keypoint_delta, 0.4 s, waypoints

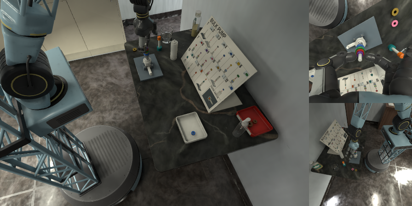R -74 648 799, 0 100 -1, 23 1 97, 20, tips 0 -23 158, 30 125 157, 0 20 160, -30 122 160. Camera 1551, -3 83 55, 100 4 0

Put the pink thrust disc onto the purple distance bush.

R500476500501500505499500496t500500500i500500500m500500500r500504496
